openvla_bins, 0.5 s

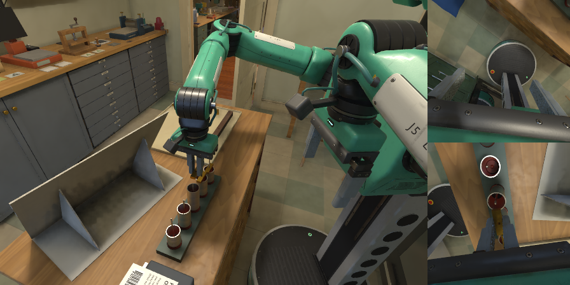R -50 77 652, -3 80 60, -93 -23 27, 13. L 195 55 410, -3 80 60, -7 -60 80, 110. Base. Camera 614, 3 -80 -60

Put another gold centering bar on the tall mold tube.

122 146 121 128 128 128 0 128 128 128 128 128 128 255 128 128 128
